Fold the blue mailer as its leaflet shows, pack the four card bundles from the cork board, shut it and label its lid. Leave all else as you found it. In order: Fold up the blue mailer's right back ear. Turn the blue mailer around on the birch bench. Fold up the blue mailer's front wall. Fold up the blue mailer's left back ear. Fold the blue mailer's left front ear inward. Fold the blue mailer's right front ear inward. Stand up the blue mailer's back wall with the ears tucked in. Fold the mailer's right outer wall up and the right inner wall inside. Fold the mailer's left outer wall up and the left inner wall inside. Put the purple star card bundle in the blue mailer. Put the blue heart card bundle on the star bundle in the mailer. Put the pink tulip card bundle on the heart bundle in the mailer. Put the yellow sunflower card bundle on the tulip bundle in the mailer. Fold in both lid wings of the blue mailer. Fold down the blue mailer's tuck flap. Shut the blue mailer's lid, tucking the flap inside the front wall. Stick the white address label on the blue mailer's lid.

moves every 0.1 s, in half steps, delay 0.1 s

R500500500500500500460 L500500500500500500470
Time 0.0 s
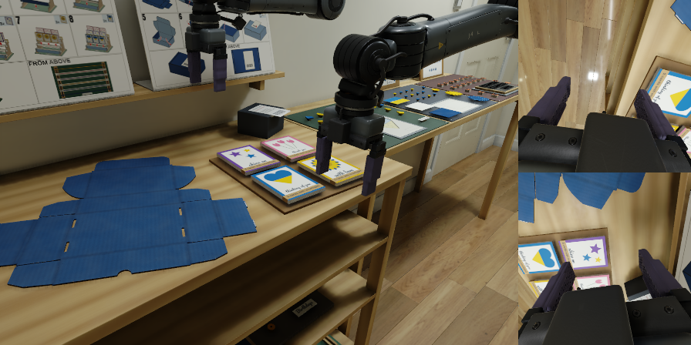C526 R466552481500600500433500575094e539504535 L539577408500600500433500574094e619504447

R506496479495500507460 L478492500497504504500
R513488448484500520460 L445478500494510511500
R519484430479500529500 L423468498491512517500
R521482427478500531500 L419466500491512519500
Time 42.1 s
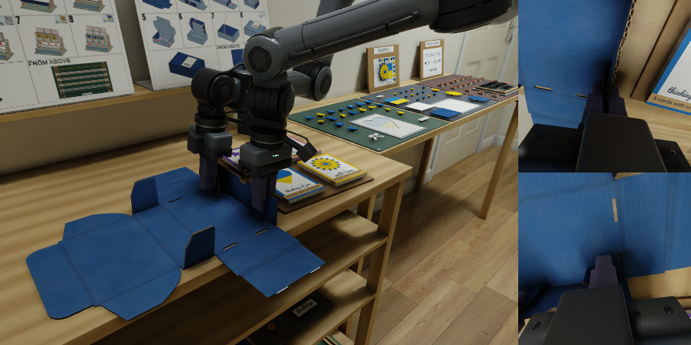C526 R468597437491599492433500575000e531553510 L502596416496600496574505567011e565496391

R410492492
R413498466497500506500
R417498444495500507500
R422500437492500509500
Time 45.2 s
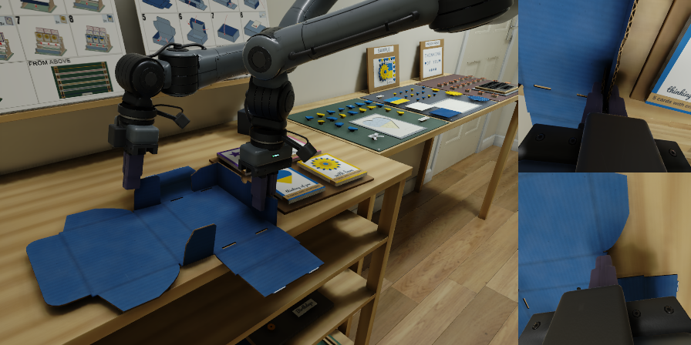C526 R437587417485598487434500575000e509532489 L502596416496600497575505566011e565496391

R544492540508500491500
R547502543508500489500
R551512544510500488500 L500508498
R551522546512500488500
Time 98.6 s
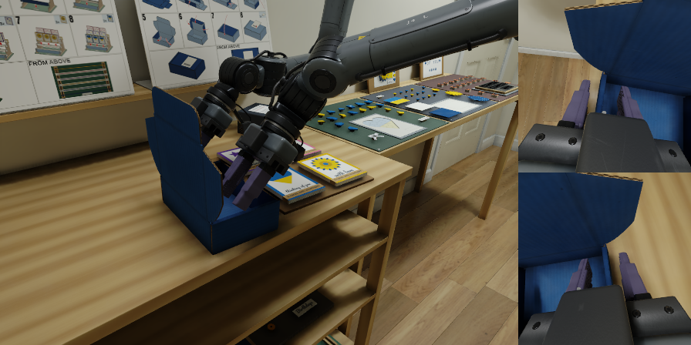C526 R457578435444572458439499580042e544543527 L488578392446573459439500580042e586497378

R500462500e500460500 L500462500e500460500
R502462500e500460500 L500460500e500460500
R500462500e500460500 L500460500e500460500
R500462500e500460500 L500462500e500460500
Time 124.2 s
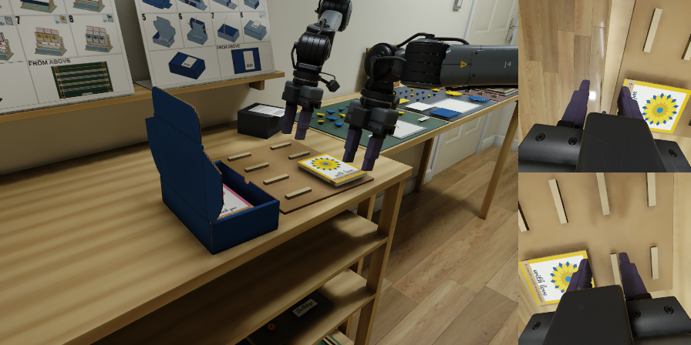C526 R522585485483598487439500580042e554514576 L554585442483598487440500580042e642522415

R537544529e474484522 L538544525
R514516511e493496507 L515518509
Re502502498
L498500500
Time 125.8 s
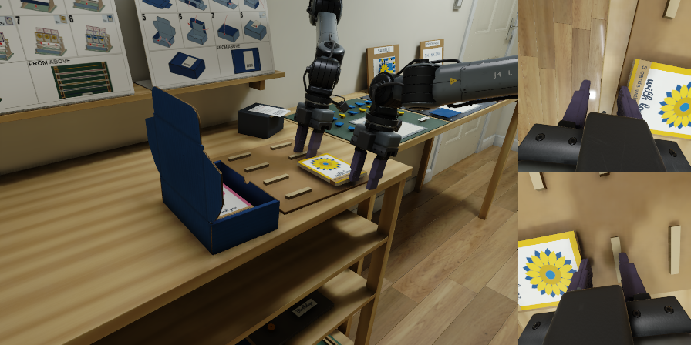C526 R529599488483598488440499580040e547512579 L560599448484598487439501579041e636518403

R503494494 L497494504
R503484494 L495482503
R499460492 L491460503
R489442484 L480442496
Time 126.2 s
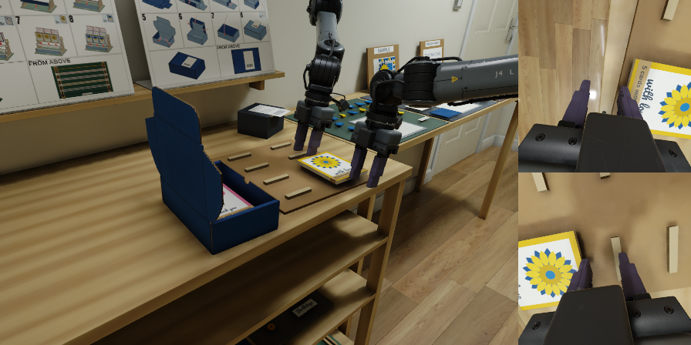C526 R529596488483598488440499580040e547512579 L559596448484598487439501579041e637519404

R462446463 L456444474
R439458444 L431456453
R427466434 L419466443
R425472434 L417472442
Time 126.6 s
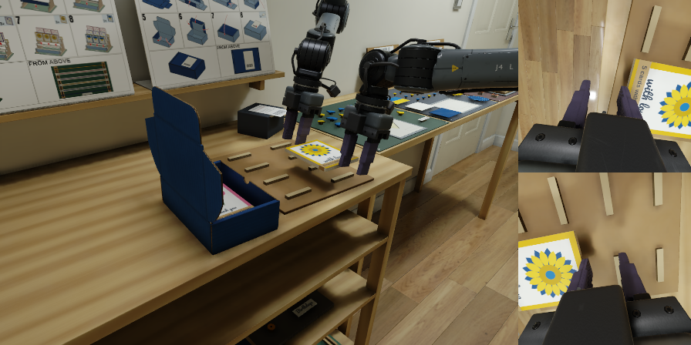C526 R519586480484598489440499580040e552515574 L549586440484598487439501579041e639522413

R425482434 L417482442e439506526
R425490434 L417490442e428500507
R423496433 L417494442e427494497
R423498433 L417496442e427488489
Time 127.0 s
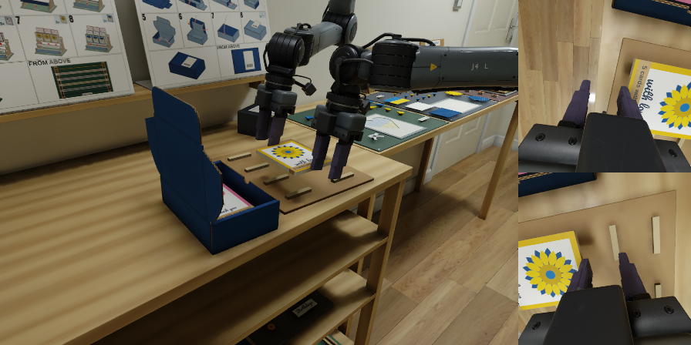C526 R501583467484598489440499580040e555523554 L531583427484598487439501579041e627524419

R425498434 L417498442e424482482
R425498434 L417498442e423478478
R425498434 L417498442e421472476
R423498433 L417496442502502502500e419464473
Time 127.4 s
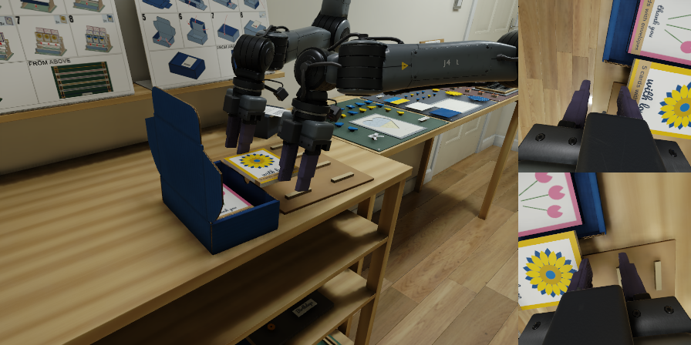C526 R484583453484598489440499580041e546526536 L514583413484598487439501579041e610520416

R423498433 L417496442
R426498436 L420498447
R444502449 L436502460
R466506465 L458504474
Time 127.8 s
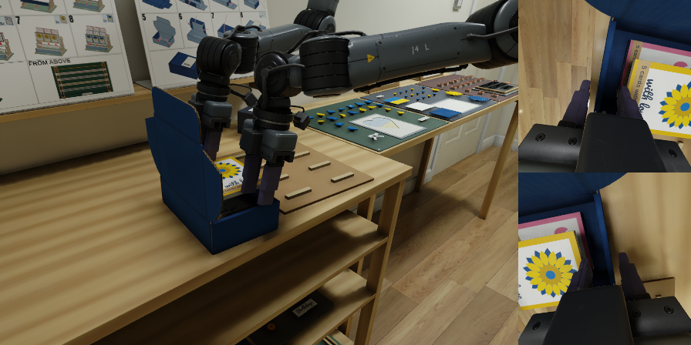C526 R467583440484598489440499580040e532522519 L497583400484598487439501580041e593511410

R487506481 L479504490
R497502491
hold
hold
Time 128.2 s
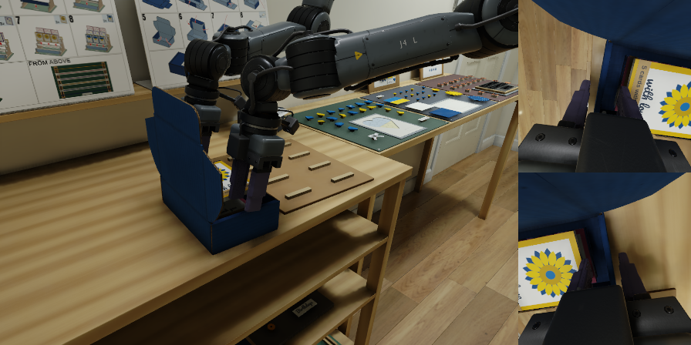C526 R463584438484598489440499580041e528520514 L494584397484598487440501580041e586507409

R503518496 L497518506
R503538496 L497536506
R505544497 L497542506502500500500
R503540496 L495538505
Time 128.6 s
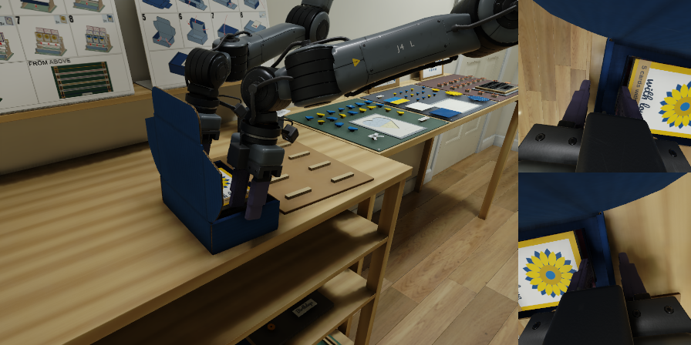C526 R463589438484598489440499580041e527520514 L494589398484598487439501580041e586506409

R503530496 L495530505
R503520496 L497520504
R498508500 L502508498
R495502505 L505500495
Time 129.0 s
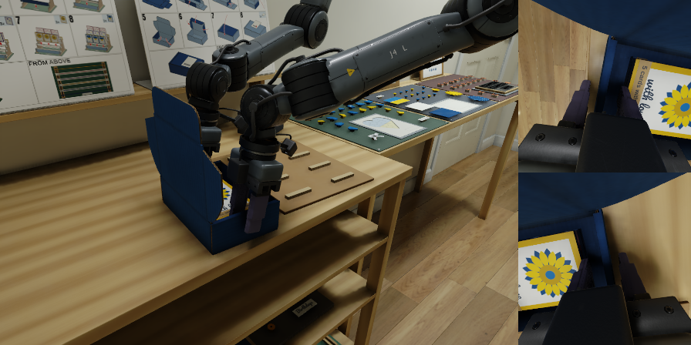C526 R463595438484598488440500580041e526519513 L494595397484598487439501579041e583505411

R497502508 L505500495
hold
R498500502
hold
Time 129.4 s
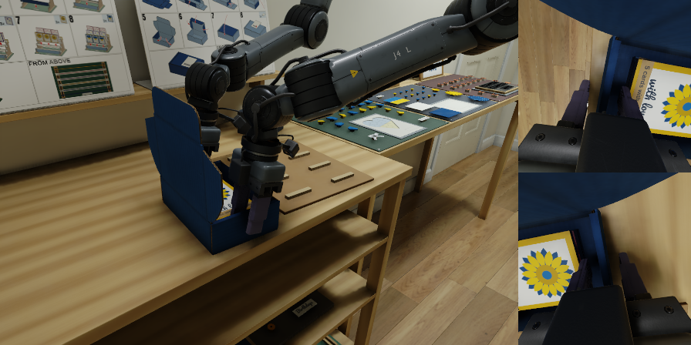C526 R463595439484598488440500580042e526519514 L494595397484598488439500580042e584505410

hold
hold
hold
R500500502
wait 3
R500456500500484500500 L498456500501516506500
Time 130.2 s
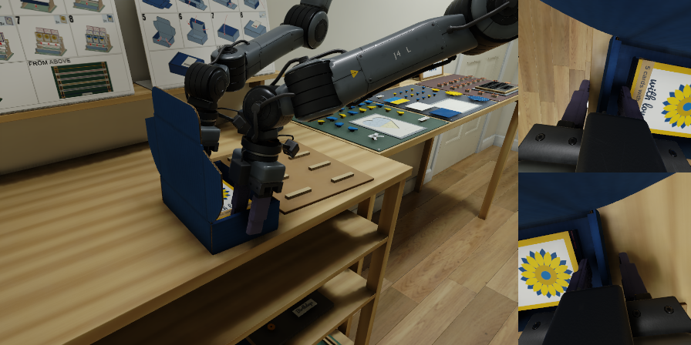C526 R462595439484598488440500580042e526519514 L494595397484598488439500580042e584505410

R498416500500470500493 L498416498500530510492
R494416499500464498500 L502418486500534512500e541508463
R489434504502464498500 L504436480500536512500
R483442505502464498500 L507448475500536512500
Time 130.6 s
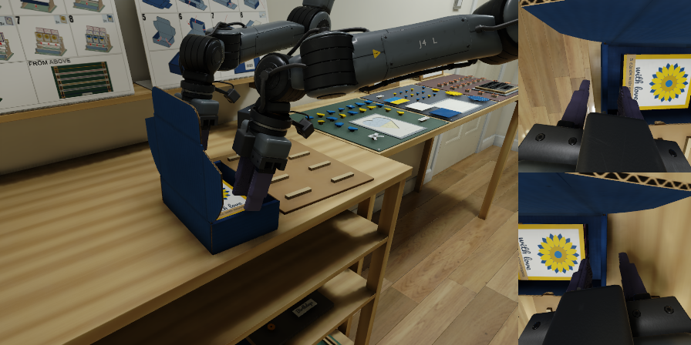C526 R461580439488598485424500565035e528520515 L495580395474596492458496591042e591508405

R483448505500464498500 L509454473502536511500
R483452505500464498500 L509456473502536511500
R481452505502464498500 L509456473500536512500
R481450507502464498500 L509456473500536512500
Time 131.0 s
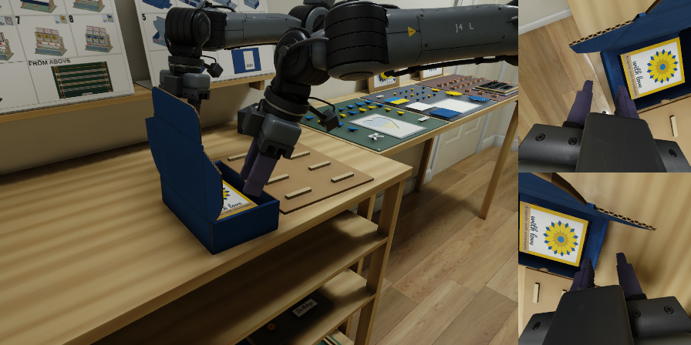C526 R458569441493598483409501541035e528518509 L496570389465593501485493599034e597507397

R482452507500464498500 L509456473502534513500
R481454503500464500500 L505460474502534513500
R480460498502464500500 L500464478500536510500
R477468492502464498500 L491472480500536510500
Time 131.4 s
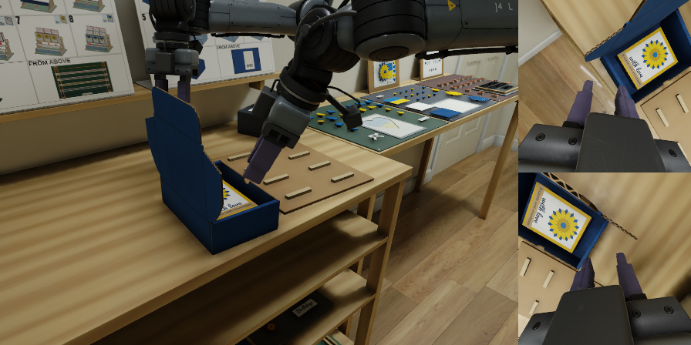C526 R453558442499598482401501514035e525515500 L498561384458590512513493599034e601503390

R476476486502464498500 L481478480502536513500
R478486478502466498500 L473488481502536513500
R475494471500466498500 L466494484500534512500
R473498469500464498500 L462496487500534512500
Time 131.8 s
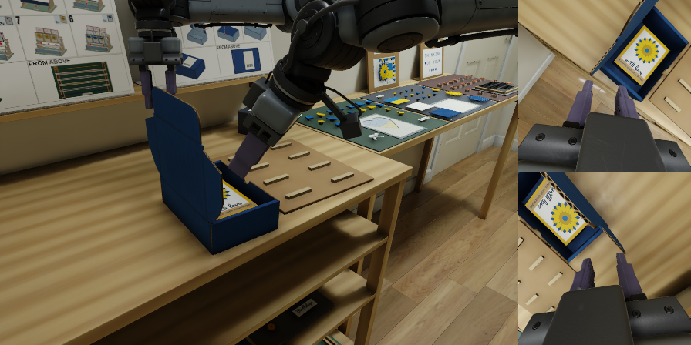C526 R448554437505599484401503486035e517508494 L493557379455585525540494591034e596496385

R475498471500466500500 L462498487500532510500
R485498481500480500500 L477498490501520506500
R495500495
hold
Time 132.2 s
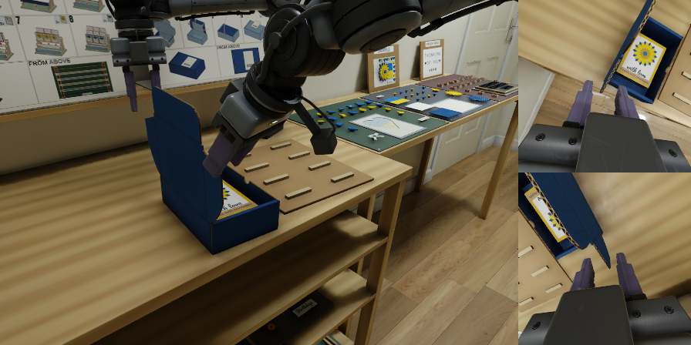C526 R444553432508599485406503467035e507500493 L486556377455582535557497582034e583485384

hold
R502522498500506500500 L488518508498496500500
R509540497500512500500 L482536519498494500500
R515536505 L495532526
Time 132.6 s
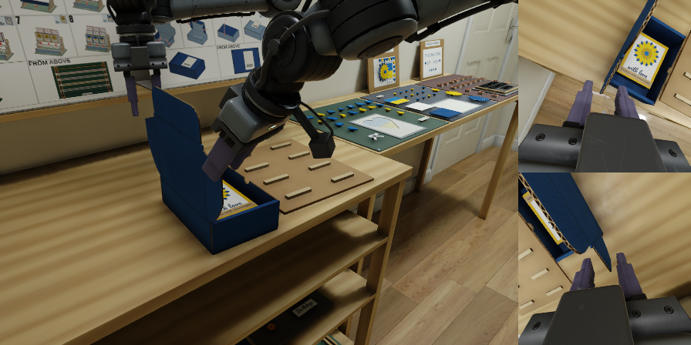C526 R444557432508599485405503470035e506500493 L485559378454583533556498583034e582485385

R517518507 L507514519500498500500
L508504510
R504502503 L503502505
hold
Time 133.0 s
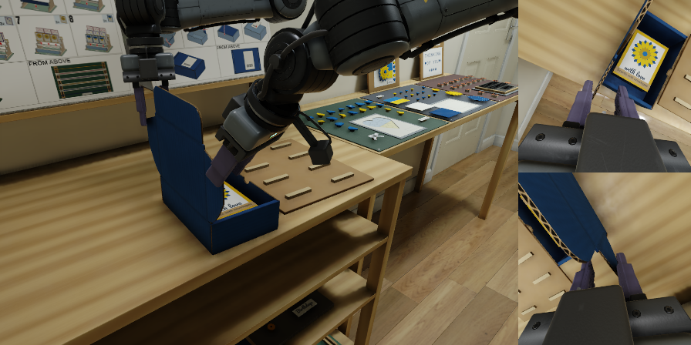C526 R447560433508599485404503472035e509503495 L486562382454583532555497584034e585490387

R500500500500500500465 L500500500500500500466
hold
hold
hold
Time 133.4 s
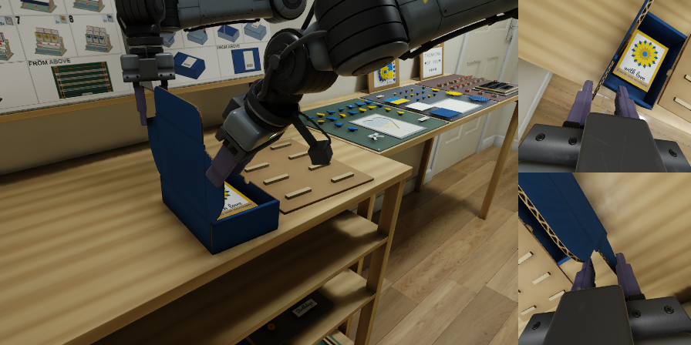C526 R447560433508599485404503472025e509503495 L486562382454583532554497584031e585490387

hold
hold
hold
hold
R500502502500504502500 L500500500500496500500
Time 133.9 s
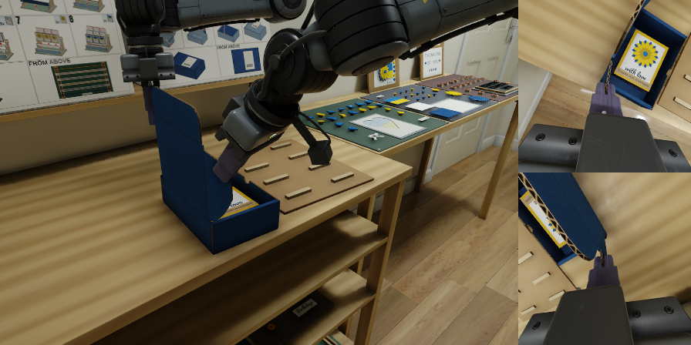C526 R447560433508599485404503472002e509503495 L486562382454583533555497584002e585490387

R507502505497516506500 L505502505497484504500
R515504507495530507500 L512506512495470507500
R521506510494536509500 L517508517494464509500
R519506509492536509500 L515508517494464509500
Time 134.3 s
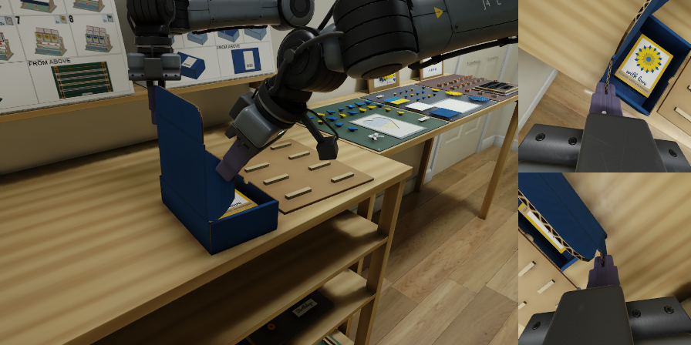C526 R449560434501598481401498486002e514508497 L488562384447581523541502591002e593498388

R517508507493536507500 L513508519494464509500
R517508507493536505500 L511508518496464509500
R517508507491536504500 L509510518496466509500
R517510505491536506500 L509510518498466512500
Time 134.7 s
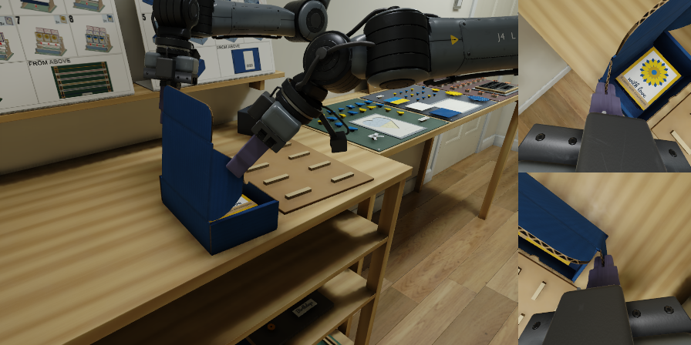C526 R453561435489596476401492513002e524515504 L490563388436577503515508599002e610510394

R517510505491536506500 L507510519498464512500
R517510505489536504500 L507510519498466512500
R517510505489536502500 L505510519500466512500
R516510503489536502500 L503510519500466512500
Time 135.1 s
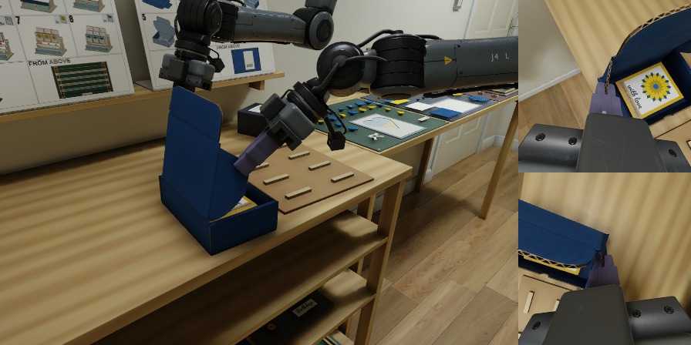C526 R457562436477593472409490541002e530521515 L492564392431570483487510599002e619516401

R516510503489534502500 L501510518500466512500
R516510503487534502500 L501510518502468513500
R514510501486534499500 L501510518502468513500
R514510501486534499500 L501510518502468513500
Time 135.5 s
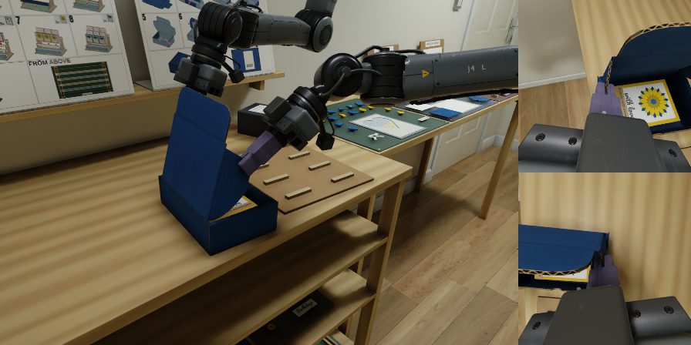C526 R460564437467589470424493564002e531523525 L493566395430562465460507591002e621519407

R514510501486534499500e490500533 L499510518503468515500
R514510501484532501500e488498530 L499512516503468517500
R516514503483528505500 L499514516501472518500
R518516503480524509500 L503518517496476522500
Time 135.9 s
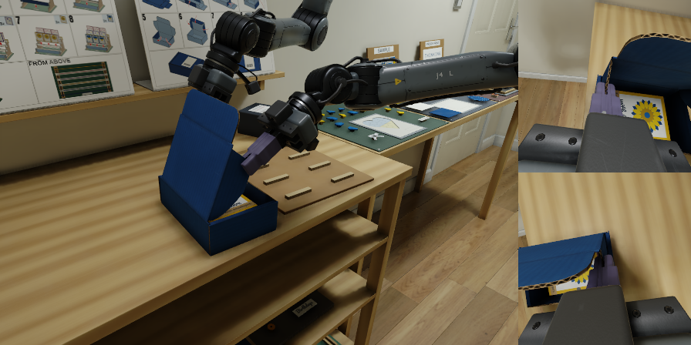C526 R463565437456584468442501582002e530523533 L493568399434554448438499578002e615521416

R519522507477518514500 L507522516491482525500
R521524510476510518500 L511526516487488528500
R520528512478502522500 L514530515481498527500
R516528511483498525500 L514528511480504523500
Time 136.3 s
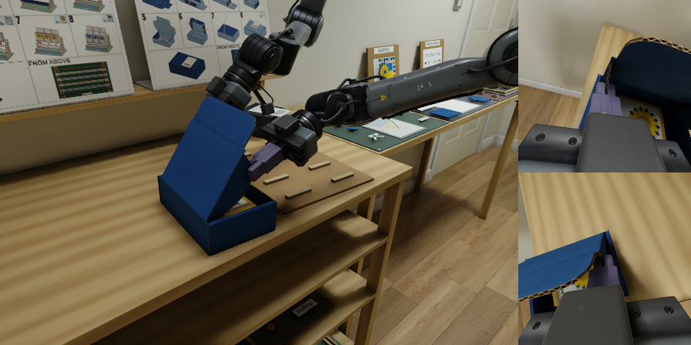C526 R467570438441570460451509587002e528522543 L496572402431534436430491571002e611523427

R511518508491498515500 L509518506488504512500
R504506503497498504500 L502506502495500503500
L498500502500500500500
hold
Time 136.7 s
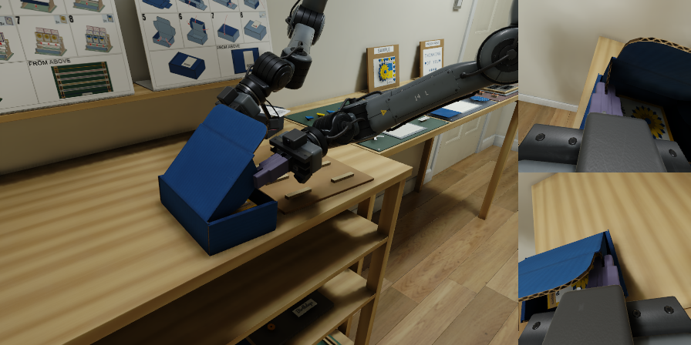C526 R469573440435561455449510586002e530521548 L497575403427523435432491573002e609523431

hold
R500502498500500500514
hold
hold
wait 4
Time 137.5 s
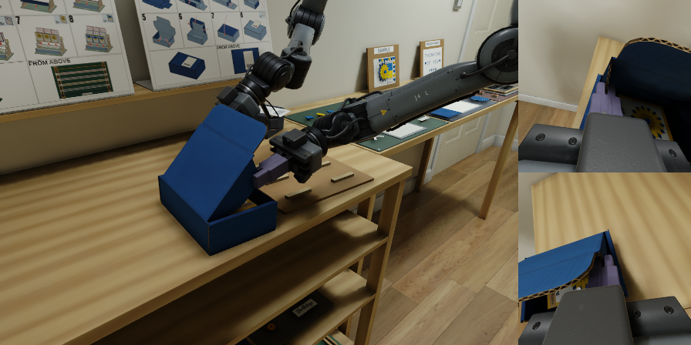C526 R469573440435561455449509586002e530521548 L497575403427523435432491573002e609523431

hold
R501494504500498498484
R510474524503494496500
R515454543505488493500
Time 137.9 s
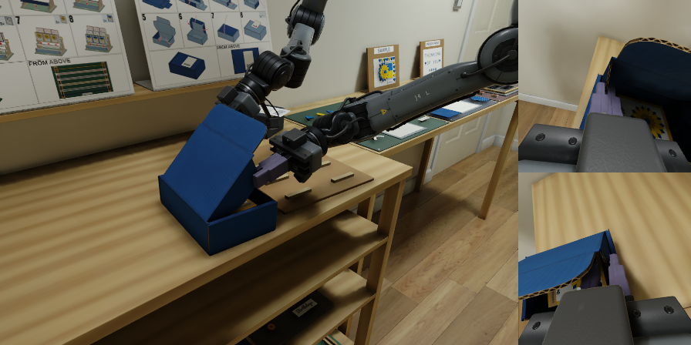C526 R469572441436562454448510585016e529521548 L497575403427523435432491573002e610523431

R497452538506480489500 L500502500
R473454526509476485500
R466452510509476485500
R466446496509476485500e477498482
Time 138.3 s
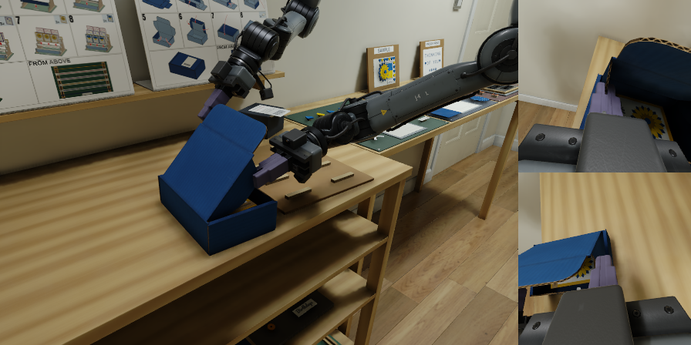C526 R468561448449570449437510577000e526517560 L497575403427523435432491573002e609523431

R472446485509476485500e472506450
R497460463509474485500
R529478438511472484500
R553492422511472484500
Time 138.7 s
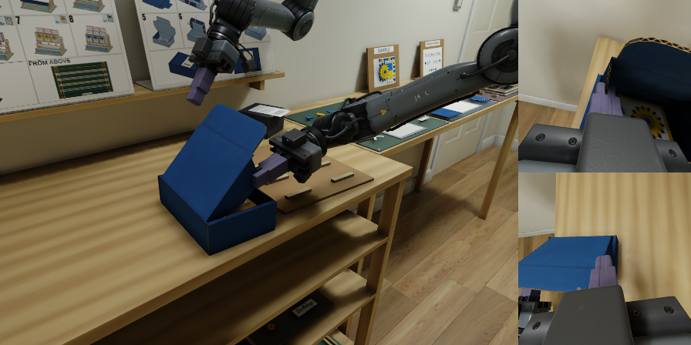C526 R465551442467578446424513564000e521518551 L497575403427523435432491573002e610523431

R564502416511474484500
R570510417511474484500
R571508419509474485500
R571510442506480487500
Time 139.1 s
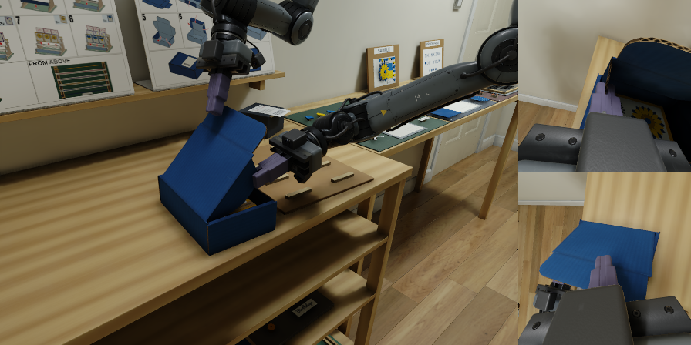C526 R479552423488585448415518549000e518518528 L497575403427523436433491573002e610523431

R571512468506486491500
R561526499
R547540519500498498500
R531558522
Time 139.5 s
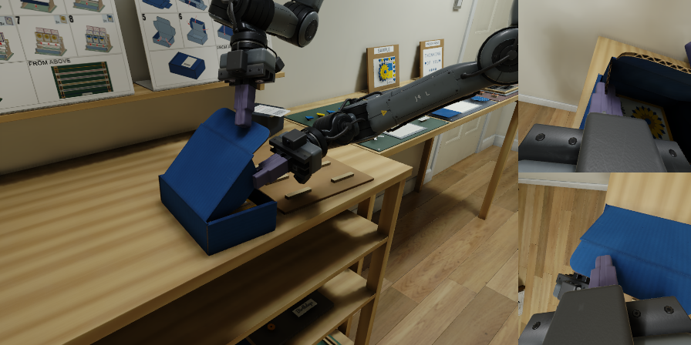C526 R493556418497586450412521542000e521519520 L497576403427522436433491573002e610523431

R514566515
R505548507
R505522507 L496494499500498498514
R503488507
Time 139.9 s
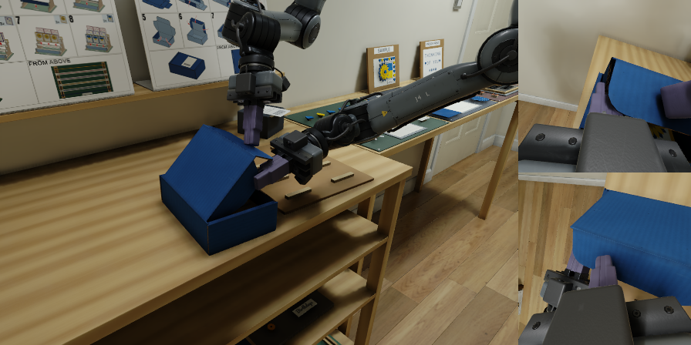C526 R496565420497586449412522542000e523520527 L498576403427523435432491573002e610523431

R505466507 L498494500500500500540
R502470502 L522490512504502499540e529504483
R500488500 L548488525509504496537e560510472
L553498510516506491500
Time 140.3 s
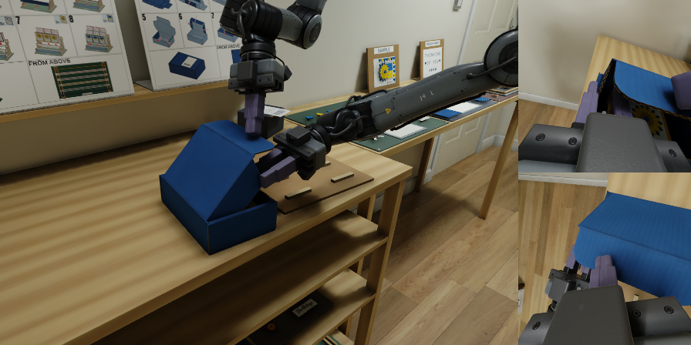C526 R496559421497586450412522542000e524520525 L501574405427525437433490574029e612523429

L542504481524508488500
L533504465527512487500
L530506467529512487500
L517510471529512487500
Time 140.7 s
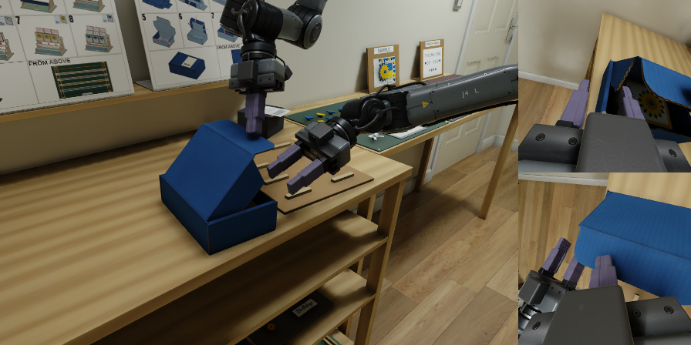C526 R497560421498586450412522542000e524521525 L510575401426543448437482576044e628523418

L501516472527512487500
L485522473527512487500
L470528474529512487500e484486465
L463530477529512487500e467488470
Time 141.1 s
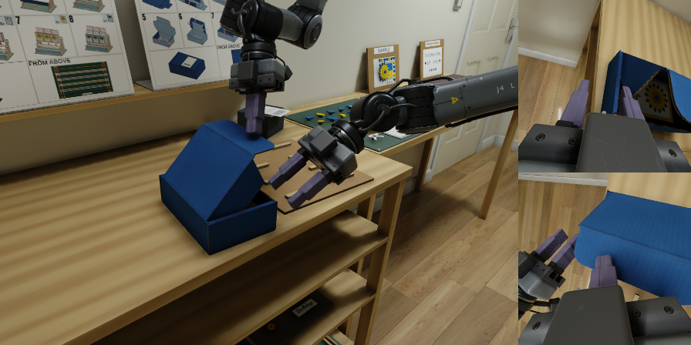C526 R497560421498586450412522542000e524521525 L509579395427559466441472576044e634520407

L463530479527512487500
L469534492522510490500
L475534506515506495500
L490530508507504495500
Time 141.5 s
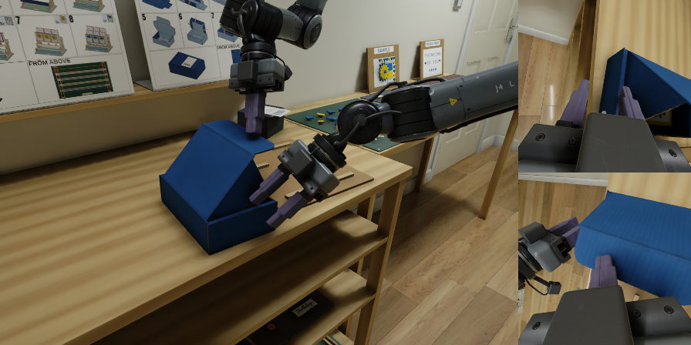C526 R496560421498586450412522542000e524521525 L501586392431570482444464574044e626518403

L503522507
L511520504
hold
L509518504499500496500
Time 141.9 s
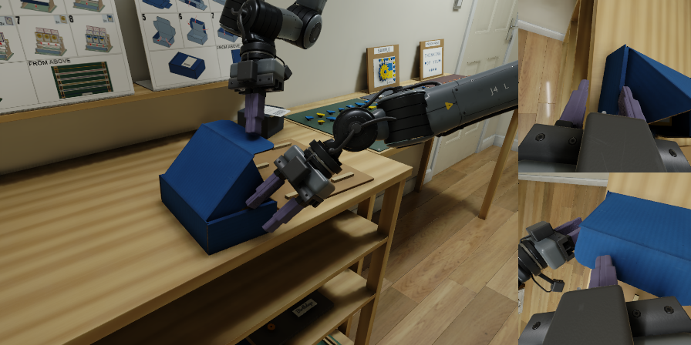C526 R496559421497586450412522542000e524520525 L500588392430570485445461574045e624518404

hold
R502504502 L509518506
R500518502502502500500
R500534502
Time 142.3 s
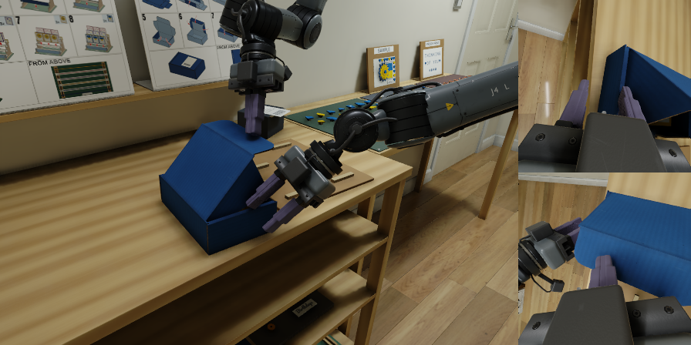C526 R496560421497586450412522542000e524521525 L500588392430570485445461574045e624518404

R498538502500502500500
R496534499
R498536502
R500538502
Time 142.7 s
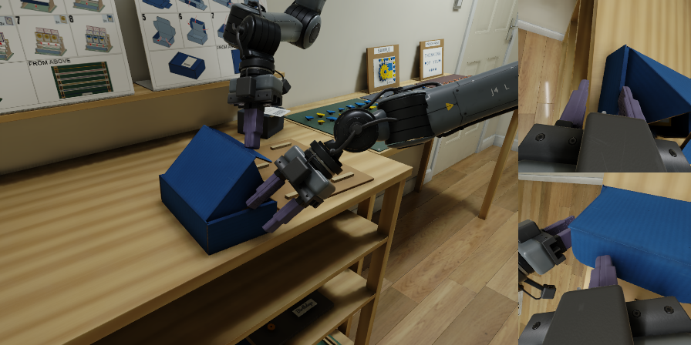C526 R496567420497587450412522543000e524521528 L500588392430570485445461574045e624518404

R505550505
R508556510
R508550510
R505538505
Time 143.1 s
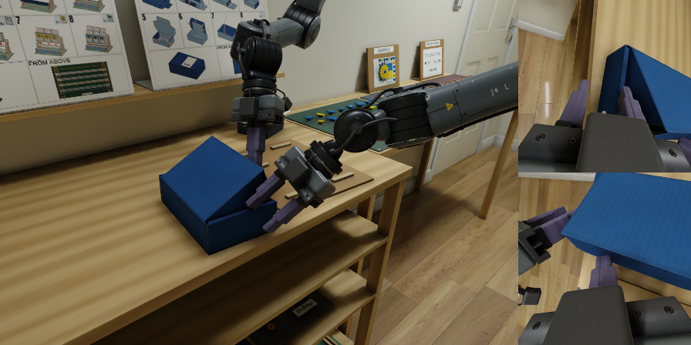C526 R498578422497587450412522543000e524521531 L500588392430570485445461574045e624518404

R503534505
R505534507
R505534507
R501524504
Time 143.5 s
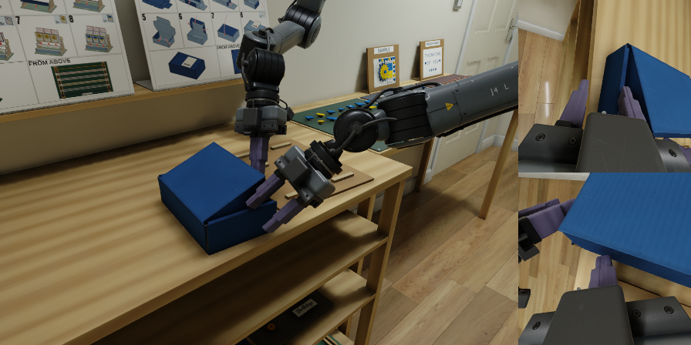C526 R499583423497586449412522543000e525521533 L500588392430570485445461574045e624518404

R510516510
R523512520
R525486521
R519456518
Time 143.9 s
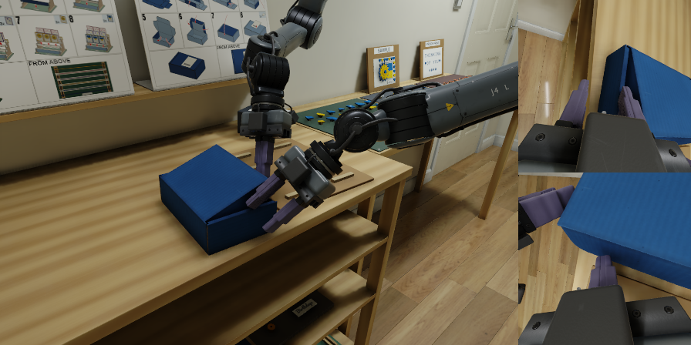C526 R502584425497587450412522543000e526522535 L500588392430570485445461574045e624518404

R510464510
R505488505
hold
hold
